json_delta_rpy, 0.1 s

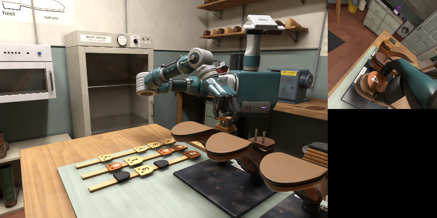R 411 -209 1017, 1 3 -100, 80 60 2, 48, tips 16 14 124, 23 77 126, 6 77 125, -10 43 57, -22 42 52. Base. Camera 1098 -396 1208, -97 -3 -23, -3 100 1

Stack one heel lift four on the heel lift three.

{"arm": {"grip": 0.34, "thumb": {"thumb_x": 0.1, "thumb_y": -1.8, "thumb_z": 0.1}}}
